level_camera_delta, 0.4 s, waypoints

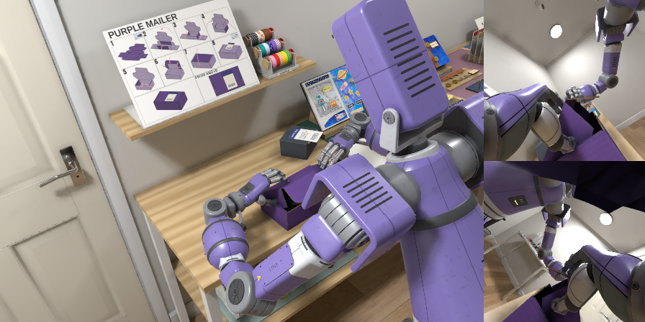R 174 810 1086, -63 62 -47, -22 -72 -66, 57, tips 15 12 125, 21 83 126, 4 85 125, -12 79 121. L 14 822 1015, 65 60 47, -49 80 -35, 58, tips 14 -13 124, 21 -87 126, 4 -86 125, -13 -86 122. Base. Camera 1736, -7 56 82, 99 12 0

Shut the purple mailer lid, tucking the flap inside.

R541492466495527478506t500496500i500503500m500501500r500507500 L501504499499500500511t502514500i501505500m500501500r500500500 B500500500
